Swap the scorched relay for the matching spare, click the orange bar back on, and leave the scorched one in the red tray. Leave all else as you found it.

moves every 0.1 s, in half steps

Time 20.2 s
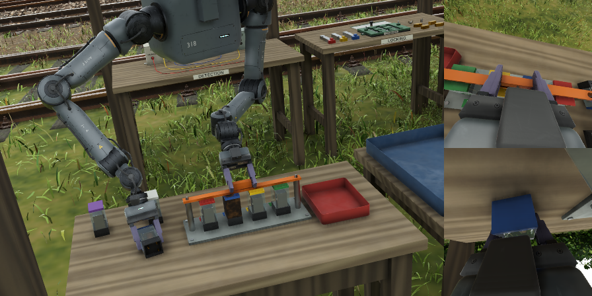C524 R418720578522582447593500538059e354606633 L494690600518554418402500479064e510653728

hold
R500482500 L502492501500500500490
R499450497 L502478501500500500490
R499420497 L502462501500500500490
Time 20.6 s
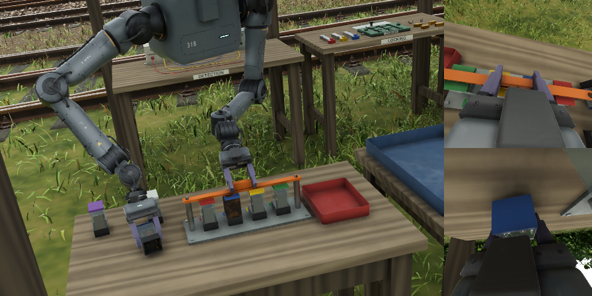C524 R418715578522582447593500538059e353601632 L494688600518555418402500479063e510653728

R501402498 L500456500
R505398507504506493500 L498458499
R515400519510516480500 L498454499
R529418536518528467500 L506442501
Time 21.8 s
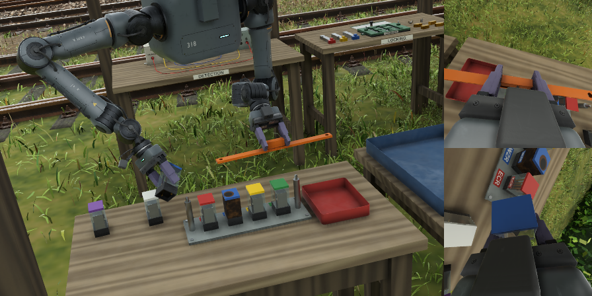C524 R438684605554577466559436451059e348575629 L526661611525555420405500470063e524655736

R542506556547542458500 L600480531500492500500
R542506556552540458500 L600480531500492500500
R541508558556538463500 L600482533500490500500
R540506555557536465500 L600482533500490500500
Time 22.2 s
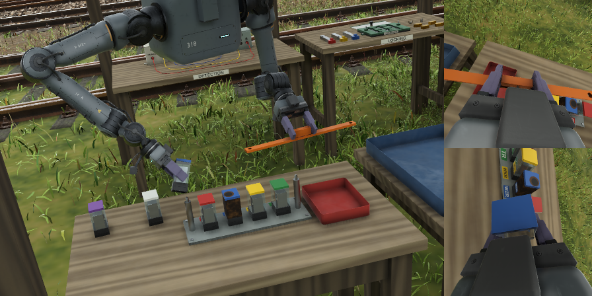C524 R448686618567570475520451415059e348583630 L548657618530555422407500464063e532655744

R542504556559536466500 L600480531499492497500
R539510552556532467500 L600478531499492497500
R534520544547528472500 L600480531500490500500
R524528532536522480500 L600480531500490500500
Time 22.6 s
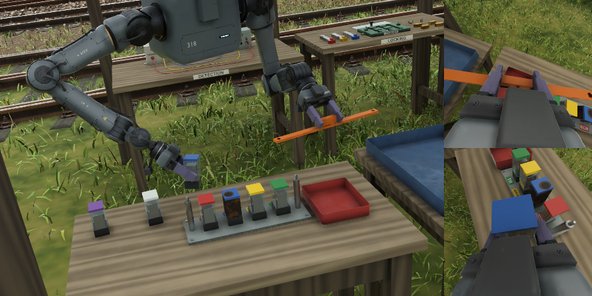C524 R456689629578560484489488401059e348593634 L570652625535555424409500458063e534654749

R514534520521512488500 L600480533500492500500
R505538509510506494500 L600480533500492500500e484502474
R501540503 L600480531500492500500e494502462
R502542501 L602480532500492500500e505500453
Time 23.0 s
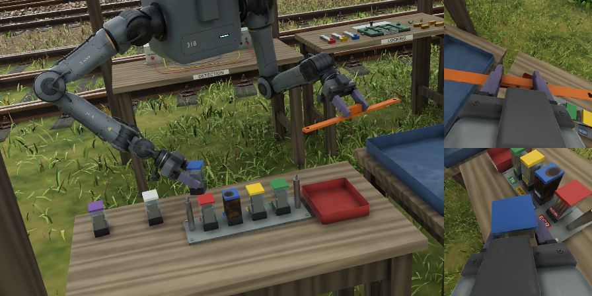C524 R458696632581557485482500402059e350603637 L590649631539555426412500453063e530655744

R501542498500500500500 L600480533500492500500
R500540500 L588482530500492500500
R500540500 L573484524500494500500
R500540500 L548490515500496500500
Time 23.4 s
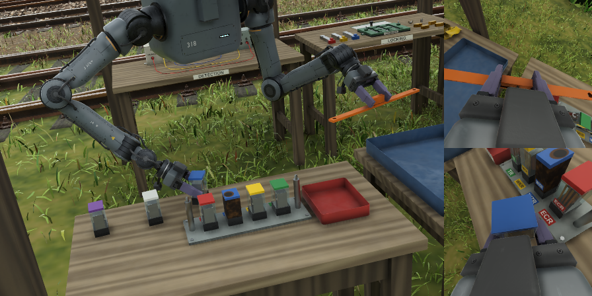C524 R458707632581557486482500402059e352610640 L612645639544555429415500448063e535654734

R500540500 L522494506
R500532500500500500517
R500514500
hold
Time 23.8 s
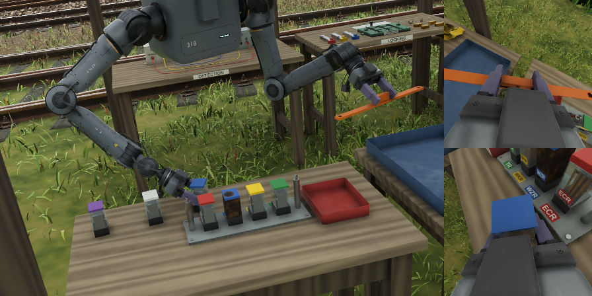C524 R458713632581557485482500402059e354615642 L615644640544555429415500447063e536654733

hold
hold
hold
R493484501
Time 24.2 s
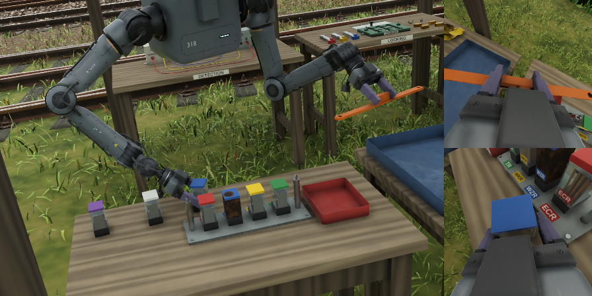C524 R458713632581557485482500402076e354615642 L614644640544555429415500447063e536654733

R480452504
R474426503501504503500
R480410499501514503500
R503414495503530504500
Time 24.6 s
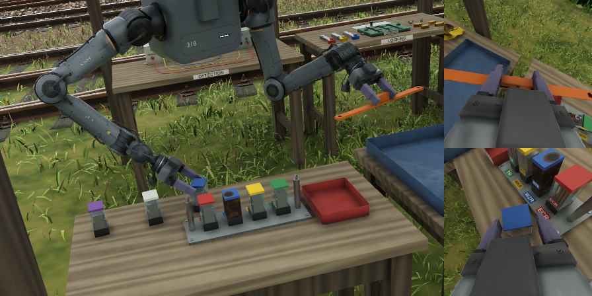C524 R454699632579558482478500403076e349602639 L614644640544555429415500447063e536654733

R530436488505548507500
R552458481505558507488
R557472474504562506500e533608556
R553486468500562504500e554632576
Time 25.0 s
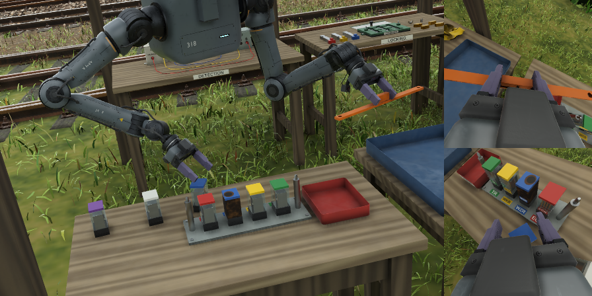C524 R463688628563563455441501419075e351613645 L614644640544555429415500447063e536654733

R552498463499560502500e582642587
R551510460498560499500e611642592
R552518457495560497500e640632595
R552520457494558499500e656608594
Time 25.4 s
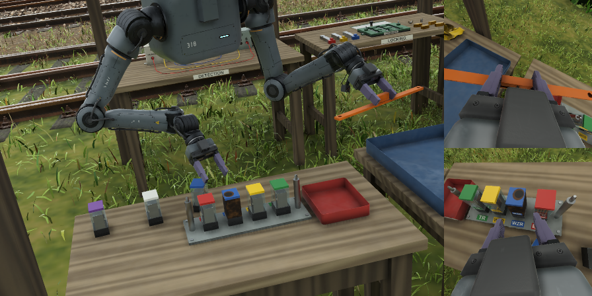C524 R474689620537562431412501453064e373642664 L614644640544555429415500447063e536654733

R547518463494550499500e648574594
R533514474496536500500e615544583
R512508488497520501500e563520549
R503502495
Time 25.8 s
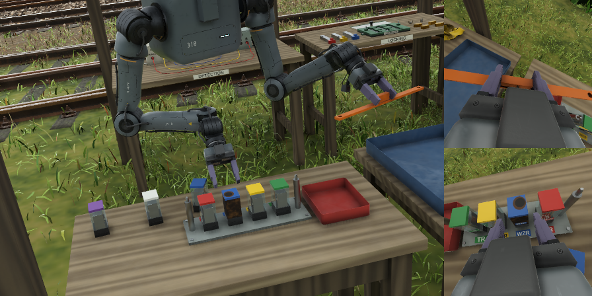C524 R481692614517560422402501479064e397653680 L615644640544555429415500447063e536654733

hold
hold
R502500501
hold
R502500501
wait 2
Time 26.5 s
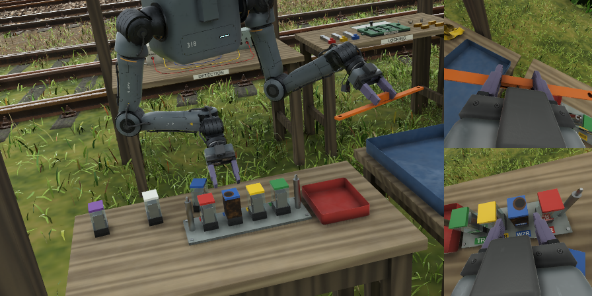C524 R481692614517560422402501480064e397653681 L614644640544555429415500447063e536654733

R504512482e506500505
R508524466e510502507
R509530462e511502496
R508530461
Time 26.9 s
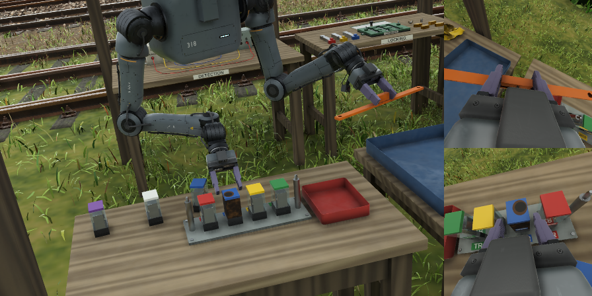C524 R482697608517560422402501480064e399653681 L614644640544555429415500447063e536654733

R509528460
R508528461
R507528463
R507526468
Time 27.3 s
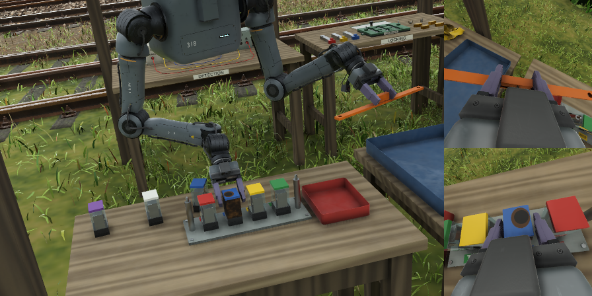C524 R484703600517560421402501480064e401654676 L614644640544555429415500447063e536654733

R505514480
hold
hold
R500500500500500500472
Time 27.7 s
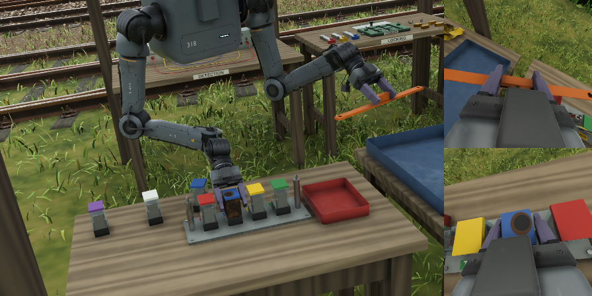C524 R484705597517560422402501480064e402654675 L614644640544555429415500447063e536654733

R500500500
hold
hold
hold
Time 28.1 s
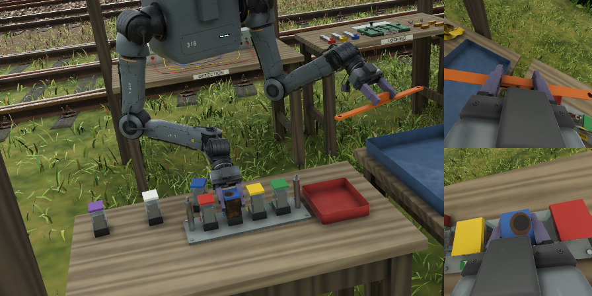C524 R484705597517560421402501480052e402654675 L614644640544555429415500447063e536654733

hold
R502498501500500500490
R502484501500500500490
R502468501500500500490
R500454500
R501450503
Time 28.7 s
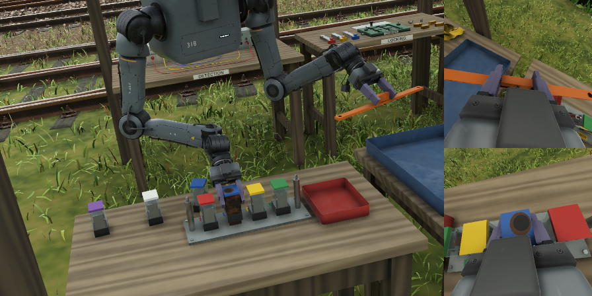C524 R484700597517560421402501480052e402654675 L614644640544555429415500447063e536654733

R496466513
R494472530
R488478561e486498529
R488484588500498500500e485494562
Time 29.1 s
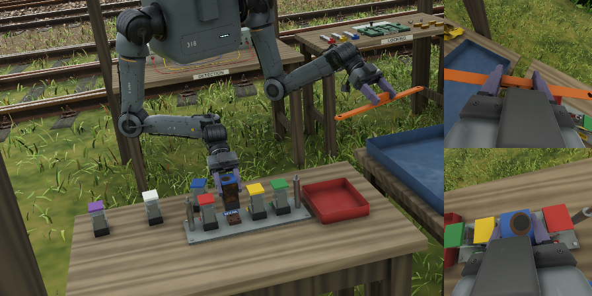C524 R483693605517560422402501480052e400653679 L614644640544555429415500447063e536654733

R504490600500494500500e498492590
R531490595500490500500e517490597
R568490571500484500500e536496562
R596494545500478500500
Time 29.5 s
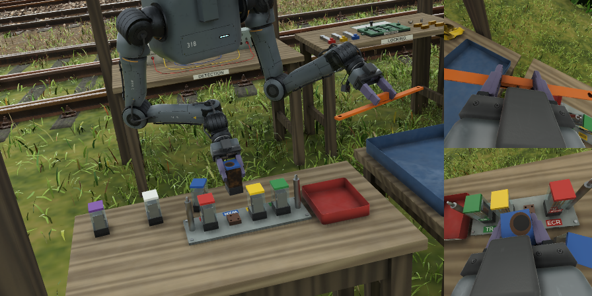C524 R489692625523560423404501472052e403652696 L614644640544555429415500447063e536654733

R611496528498476499500
R614498527500474500500
R614498527500474500500
R613498524500474500500
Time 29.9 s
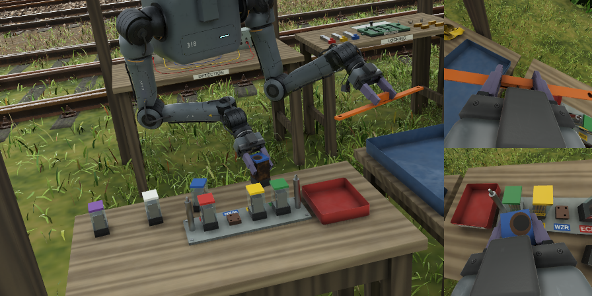C524 R514691631537560428411500454052e416654695 L614644640544555429415500447063e536654733

R614498522500474500500e561502476
R613498520501474498500e560502460
R613498506501474498500e560500454
R610498489502474501500e564496456
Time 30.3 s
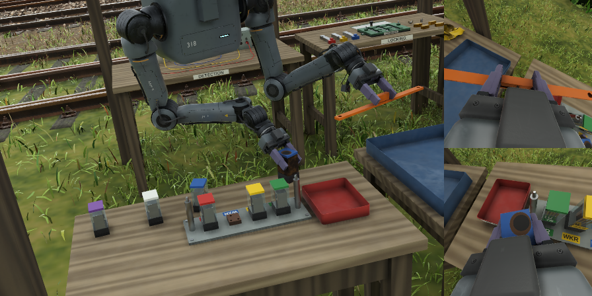C524 R539691634550559437421500438052e430654688 L614644640544555429415500447063e536654733

R607498472502476501500e561494439
R602500456500476500500e556492414
R593500441500478500500e550486402
R587500436500480500500e548476401
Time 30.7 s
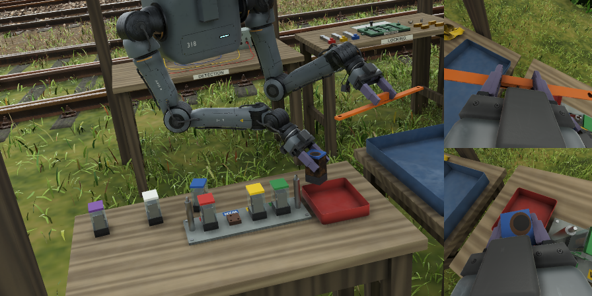C524 R562692626560559446433500425052e443651671 L614644640544555429415500447063e536654733

R571500441500484500500e544472419
R551500454502488501500e534474439
R528500476503492499500e518486467
Re503496488
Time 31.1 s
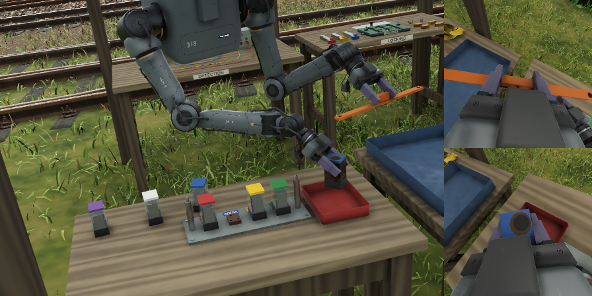C524 R574692616565560453441500419052e451646659 L615644640544555429415500447063e536654733

R499500497500500500500
hold
R499500497
R499516497
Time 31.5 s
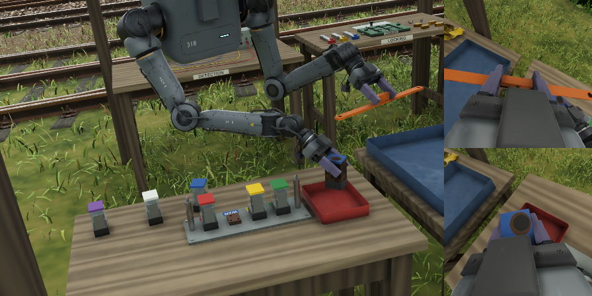C524 R574692616565560453441500419052e451646658 L614644640544555429415500447063e536654733

R501536498
R502544501e509496495
R499546502e509494487
R498542499e512494490
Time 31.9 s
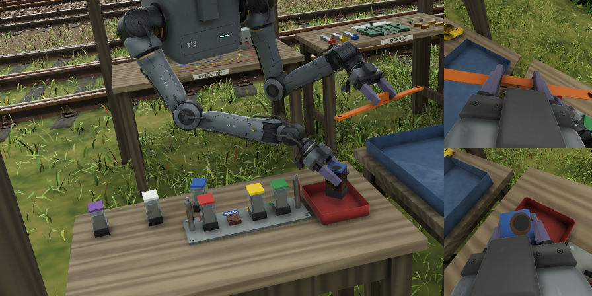C524 R574701616565559453441500419052e453645657 L614644640544555429415500447063e536654733

R500536500500500500520e512492493
R502520501e509496495
R501506498
hold
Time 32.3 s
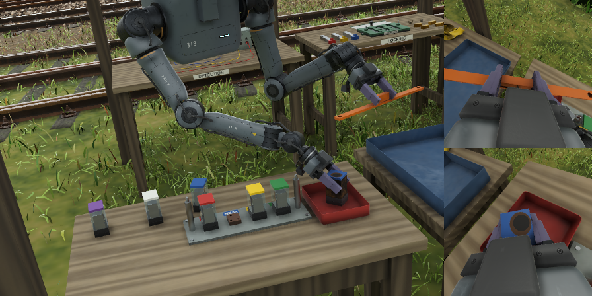C524 R574707616565559453441500419052e455644656 L614644640544555429415500447063e536654733

hold
hold
hold
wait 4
R498500499
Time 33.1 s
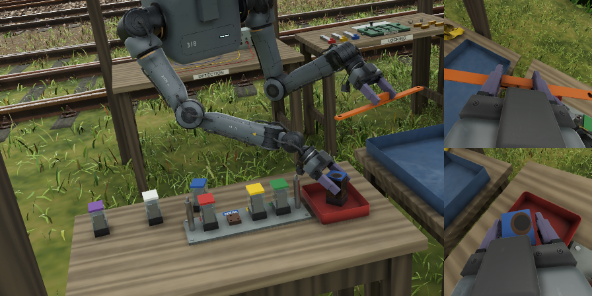C524 R574706616565559453441500419072e455644656 L614644640544555429415500447063e536654733

hold
hold
hold
R486476511
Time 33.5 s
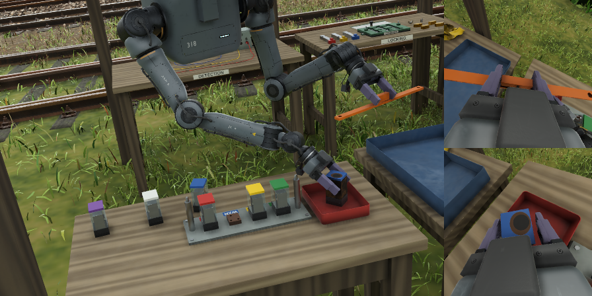C524 R574706616565559453441500419072e455644656 L614644640544555429415500447063e536654733

R468452524
R452438534
R442432536500504500510
R428446534500512500500
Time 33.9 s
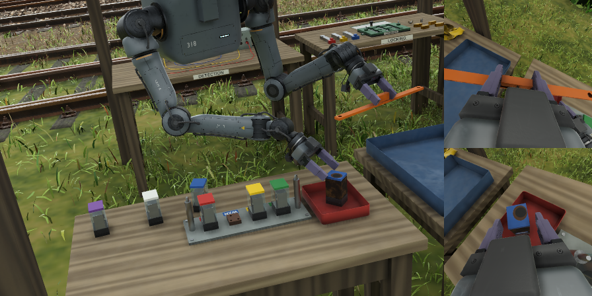C524 R564694623564560452440500420072e441650657 L614644640544555429415500447063e536654733

R415466532500522500500e449514504
R408484529500530500500
R405494525500536500500
R402502523499538502500
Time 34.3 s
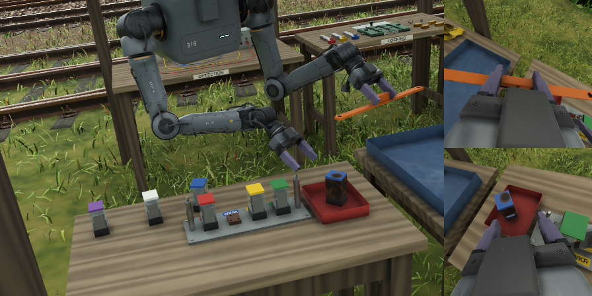C524 R544689629554560441425501434082e431653659 L614644640544555429415500447063e536654733

R402502523499538502500e487510554
R404500524500536500500e482514587
R403500526500538500500e476510613
R399502524499538502500e475502624
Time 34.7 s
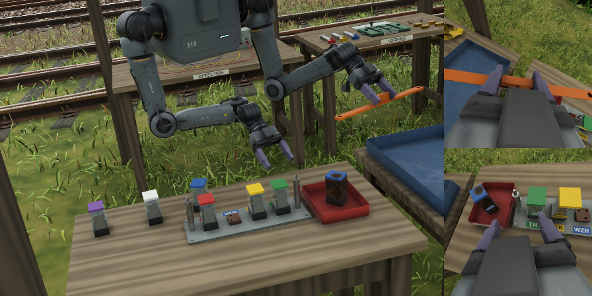C524 R523689635536561429410501456082e426655676 L614644640544555429415500447063e536654733

R399502524498538504500e473490629
R397502523496538503500e473480629
R396500525497538501500e472472620
R395504524497536501500e471468604
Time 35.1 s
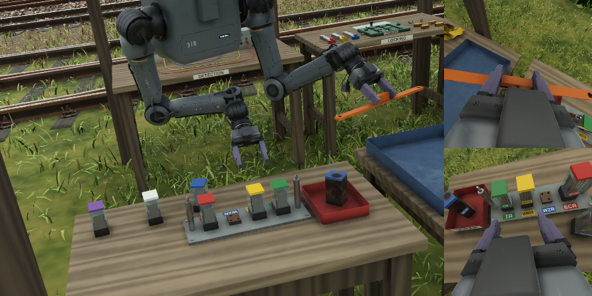C524 R501689640515560422402500482082e419651703 L614644640544555429415500447063e536654733

R393508519497534501500e468468580
R391512514497532501500e463470562
R394514508497528501500e458470553
R396520503497524501500e458468550
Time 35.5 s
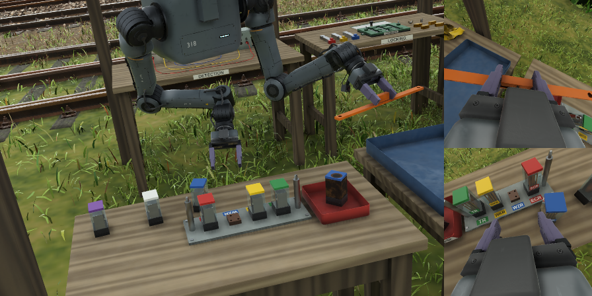C524 R477692643496559420400500505082e411645718 L614644640544555429415500447063e536654733

R399522497496520500500e458468544
R418520495496514498500e467470540
R440516495498510499500e478476527
R469508496e490488511
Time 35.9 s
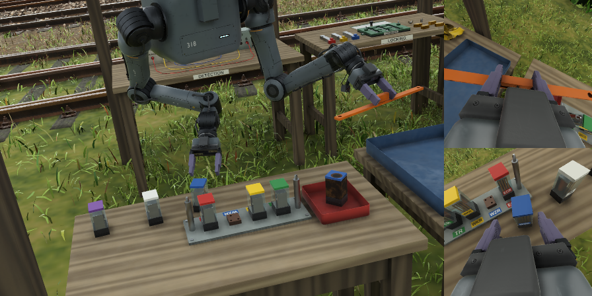C524 R459696643487558419401501517082e403638726 L614644640544555429415500447063e536654733

hold
hold
R502500501
hold
hold
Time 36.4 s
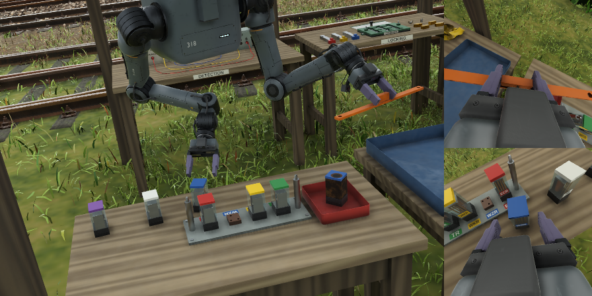C524 R457696642486558419401501517082e403638726 L614644640544555429415500447063e536654733

R497512483
R493522468e509510491
R492526461e512510490
R493528463500502500500e513508491
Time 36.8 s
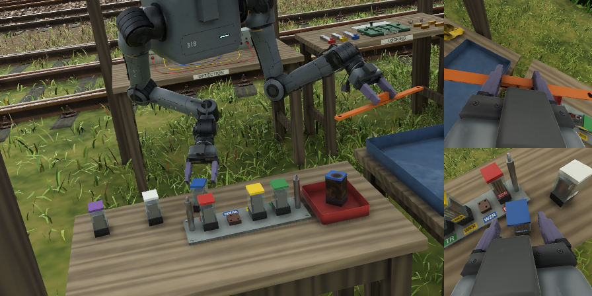C524 R456701636486557419402500518082e404639725 L614644640544555429415500447063e536654733

R493528463e511510487
R493526463
R493524465
R493522468
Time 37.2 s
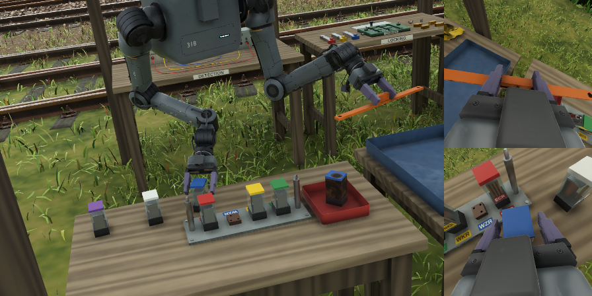C524 R455707628485557419402500518082e406642721 L614644640544555429415500447063e536654733

R496512480
hold
hold
R499500502500500500460
R500500500500500500460
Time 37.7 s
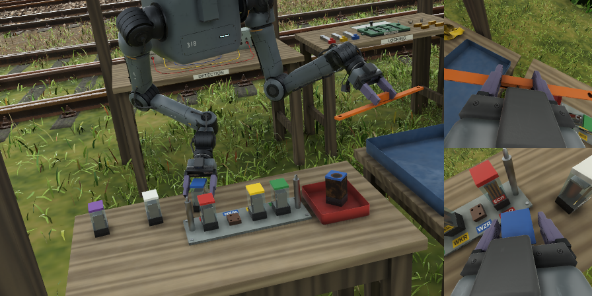C524 R454708626485557419402500518082e406643719 L614644640544555429415500447063e536654733

R502500501500500500460
hold
R500500500500500500464
hold
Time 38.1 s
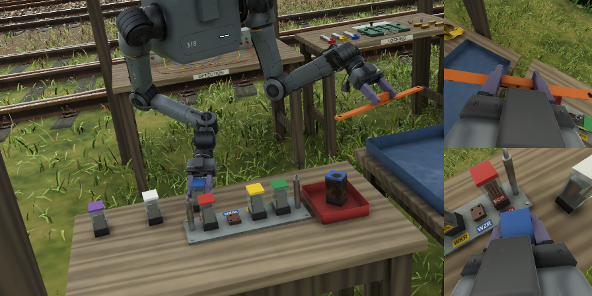C524 R454708627485557419402500518052e406643719 L614644640544555429415500447063e536654733

hold
hold
R501496498500500500490
R504470497500498500490
R512440497500494500490
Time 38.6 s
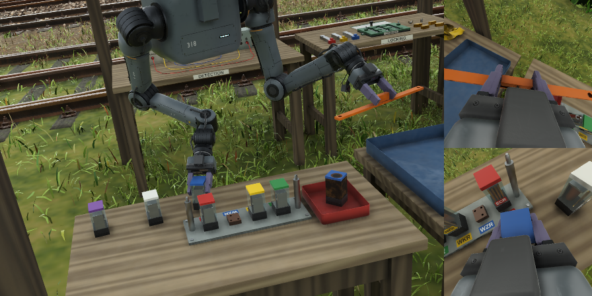C524 R455703626487558419401501517052e405643720 L614644640544555429415500447063e536654733

R534428494500484500500
R557434488500476500500
R571458483500470500500
R578484478498466499500
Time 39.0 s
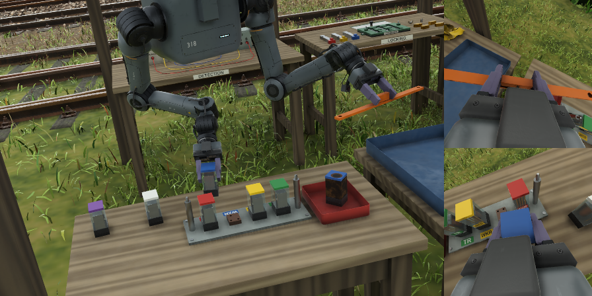C524 R468692624502558419400501498052e404643719 L615644640544555429415500447063e536654733

R577496460498466499500
R572500439500472500500
R553502419500482500500
R536502408500492500500e524530427
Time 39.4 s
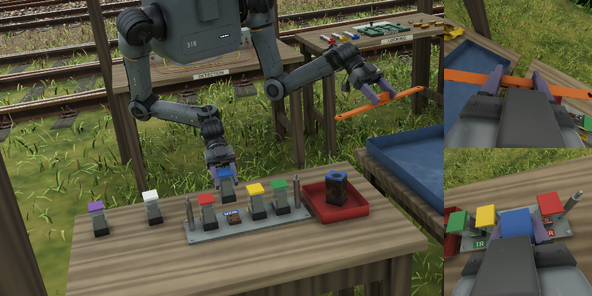C524 R481693609517557420402500480052e406649707 L615644640544555429415500447063e536654733

R522508415
R513516433
R507530463
R502538487
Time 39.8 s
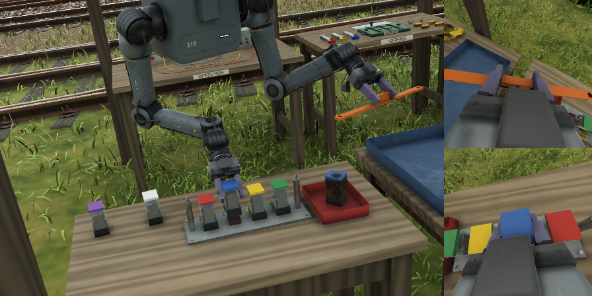C524 R484698597517557420402500480052e411653696 L614644640544555429415500447063e536654733

R500526500
hold
R500498500
hold
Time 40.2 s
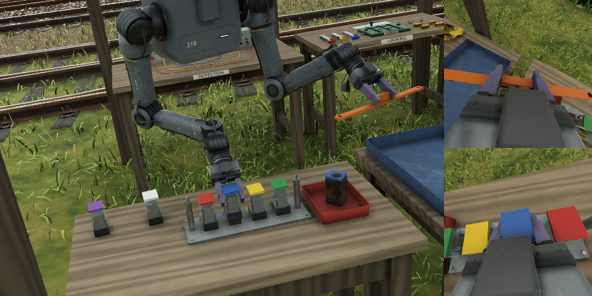C524 R484700597517557420402501480052e411653695 L614644640544555429415500447063e536654733

R500500500
R499506502
R501510503
R501512503
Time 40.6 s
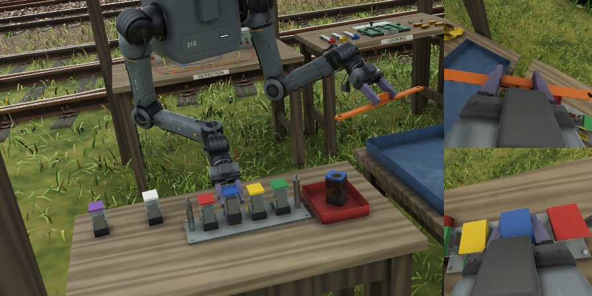C524 R484702597517558420402500480052e411653695 L614644640544555429415500447063e536654733

R502510501
R501506498
hold
hold
R500514500
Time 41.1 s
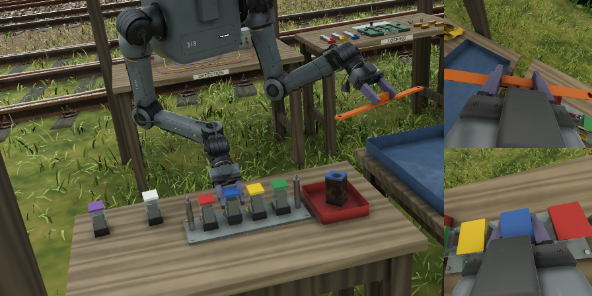C524 R484703597517558420402501480052e411653695 L614644640544555429415500447063e536654733

R501524498
R501530498
R500536500
R498534499499500497500
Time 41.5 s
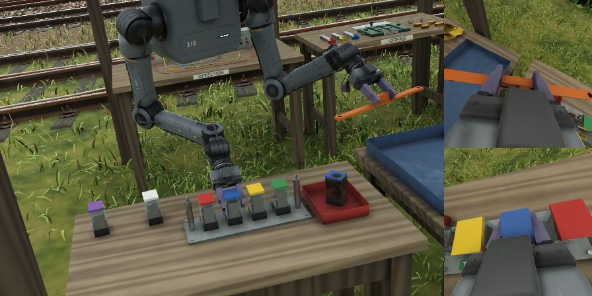C524 R484705597517557420402500480052e412653695 L614644640544555429415500447063e536654733

R500526500
R501510498
R501494498
R501490498
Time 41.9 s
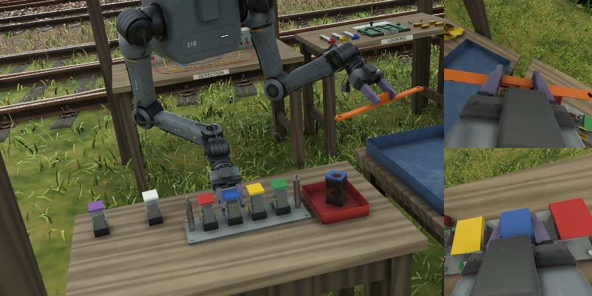C524 R484705597517557420402501480052e411653695 L615644640544555429415500447063e536654733

hold
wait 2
R501492498500500500512
hold
hold
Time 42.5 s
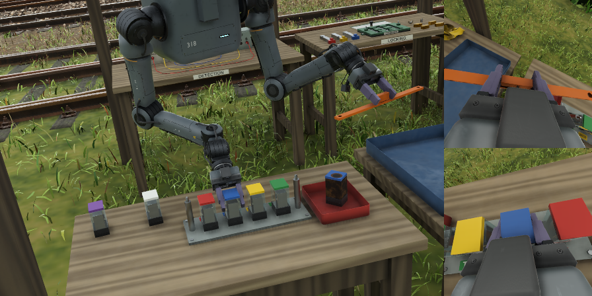C524 R484705597517557420402501480052e411653695 L614644640544555429415500447063e536654733

hold
hold
hold
R496502507 L496502500
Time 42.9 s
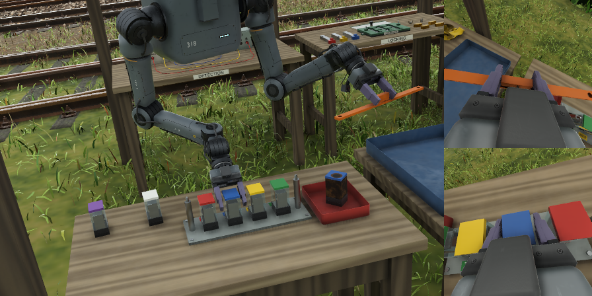C524 R484704597517557420402501480064e411653695 L614644640544555429415500447063e536654733

R494478522 L469506490500502500500
R490454544 L437512478500506500500
R485438562 L413520473500508500500
R476430564 L402522468500508500500
